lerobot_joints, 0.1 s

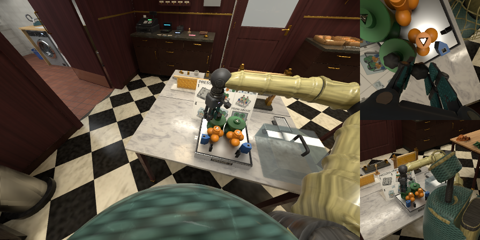R joints 103 59 80 125 95 87 -136, 602 -231 210, 2 0 -100, -36 93 -1, 35. Torso joints 630. Base. Camera 130 -9 698, 68 -7 -73, -10 -100 0
{"j1.pos": 103.3, "j2.pos": 59.2, "j3.pos": 80.1, "j4.pos": 124.9, "j5.pos": 95.3, "j6.pos": 86.8, "j7.pos": -136.1, "grip.pos": 31, "t1.pos": 630.0, "forward.pos": 0.0, "left.pos": 0.0, "turn_left.pos": 0.0}

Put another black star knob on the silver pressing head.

{"j1.pos": 104.5, "j2.pos": 63.6, "j3.pos": 80.0, "j4.pos": 129.2, "j5.pos": 96.3, "j6.pos": 88.2, "j7.pos": -152.0, "grip.pos": 0, "t1.pos": 630.1, "forward.pos": 0.0, "left.pos": 0.0, "turn_left.pos": 0.0}
